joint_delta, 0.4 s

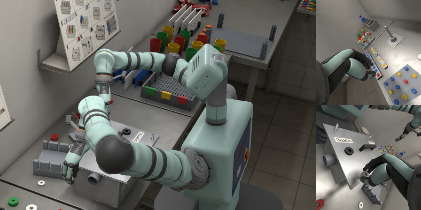R joints 83 55 -57 90 -88 99 86, 477 -111 180, -1 3 -100, -43 90 3, 17, tips 13 24 104, 21 52 106, 5 55 105. L joints 144 85 -120 129 -132 138 -83, 370 330 251, 0 1 -100, 3 -100 -1, 15, tips 12 -26 104, 20 -53 105, 5 -53 105. Torso joints 229. Base. Camera -190 1382 1256, 25 -81 -53, -93 -36 11

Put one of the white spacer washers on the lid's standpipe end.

R489498498504497489500484t500508498i499495498m500496499 L500500500500500500500501t500500500i500500500 B500500500
